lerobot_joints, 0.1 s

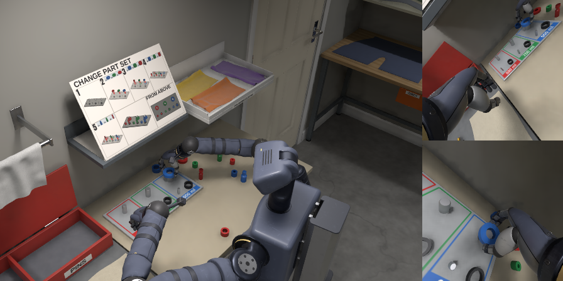R joints 63 46 -61 92 45 -74 48, 642 -260 68, 0 0 -100, 99 -11 0, 51, tips 16 14 124, 24 80 125, 6 80 125, -10 43 56, -22 42 51. L joints 117 57 -107 130 76 -61 54, 460 150 188, 0 0 -100, -91 42 0, 21, tips 16 -29 124, 21 -65 125, 4 -64 125, -13 -65 122, -27 -67 109. Torso joints 620. Base. Camera -209 986 1431, 36 -70 -62, -87 -49 4
{"right_j1.pos": 63.3, "right_j2.pos": 45.7, "right_j3.pos": -61.2, "right_j4.pos": 92.5, "right_j5.pos": 44.7, "right_j6.pos": -74.0, "right_j7.pos": 48.4, "right_grip.pos": 53, "right_thumb_x.pos": 15.6, "right_thumb_y.pos": 14.0, "right_thumb_z.pos": 124.4, "right_index_x.pos": 23.6, "right_index_y.pos": 80.4, "right_index_z.pos": 125.4, "right_middle_x.pos": 6.2, "right_middle_y.pos": 80.2, "right_middle_z.pos": 125.2, "right_ring_x.pos": -10.0, "right_ring_y.pos": 43.1, "right_ring_z.pos": 55.6, "right_little_x.pos": -21.8, "right_little_y.pos": 41.5, "right_little_z.pos": 50.8, "left_j1.pos": 116.6, "left_j2.pos": 57.2, "left_j3.pos": -106.7, "left_j4.pos": 129.8, "left_j5.pos": 75.6, "left_j6.pos": -60.9, "left_j7.pos": 53.6, "left_grip.pos": 21, "left_thumb_x.pos": 15.5, "left_thumb_y.pos": -28.9, "left_thumb_z.pos": 124.3, "left_index_x.pos": 21.0, "left_index_y.pos": -64.8, "left_index_z.pos": 125.3, "left_middle_x.pos": 3.8, "left_middle_y.pos": -64.3, "left_middle_z.pos": 125.1, "left_ring_x.pos": -12.9, "left_ring_y.pos": -65.3, "left_ring_z.pos": 121.9, "left_little_x.pos": -27.3, "left_little_y.pos": -66.9, "left_little_z.pos": 109.2, "t1.pos": 619.7, "forward.pos": 0.0, "left.pos": 0.0, "turn_left.pos": 0.0}

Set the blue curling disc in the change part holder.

{"right_j1.pos": 62.7, "right_j2.pos": 45.7, "right_j3.pos": -61.4, "right_j4.pos": 92.5, "right_j5.pos": 44.2, "right_j6.pos": -73.4, "right_j7.pos": 48.6, "right_grip.pos": 38, "right_thumb_x.pos": 18.2, "right_thumb_y.pos": 46.5, "right_thumb_z.pos": 116.4, "right_index_x.pos": 21.8, "right_index_y.pos": 62.4, "right_index_z.pos": 122.4, "right_middle_x.pos": 6.1, "right_middle_y.pos": 64.3, "right_middle_z.pos": 121.2, "right_ring_x.pos": -10.2, "right_ring_y.pos": 43.4, "right_ring_z.pos": 55.4, "right_little_x.pos": -21.4, "right_little_y.pos": 41.5, "right_little_z.pos": 50.8, "left_j1.pos": 116.6, "left_j2.pos": 57.2, "left_j3.pos": -106.7, "left_j4.pos": 129.8, "left_j5.pos": 75.6, "left_j6.pos": -60.9, "left_j7.pos": 53.6, "left_grip.pos": 22, "left_thumb_x.pos": 15.5, "left_thumb_y.pos": -29.0, "left_thumb_z.pos": 124.3, "left_index_x.pos": 21.0, "left_index_y.pos": -64.7, "left_index_z.pos": 125.3, "left_middle_x.pos": 3.8, "left_middle_y.pos": -65.1, "left_middle_z.pos": 124.9, "left_ring_x.pos": -12.9, "left_ring_y.pos": -65.4, "left_ring_z.pos": 121.9, "left_little_x.pos": -27.6, "left_little_y.pos": -67.5, "left_little_z.pos": 108.7, "t1.pos": 619.7, "forward.pos": 0.0, "left.pos": 0.0, "turn_left.pos": 0.0}
